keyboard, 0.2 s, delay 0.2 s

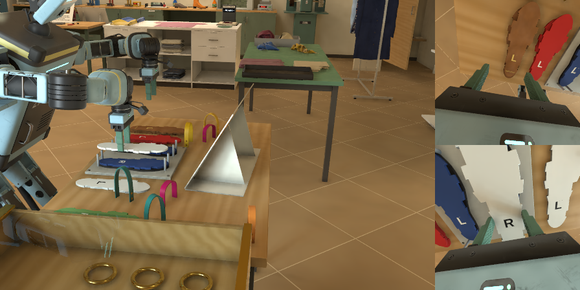R -317 547 1434, 0 100 0, -13 0 -99, 59. L -278 476 1855, 0 100 0, -11 0 -99, 76. Base. Camera 636, 1 35 93, 100 -2 0

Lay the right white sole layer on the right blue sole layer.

R> f1 x13
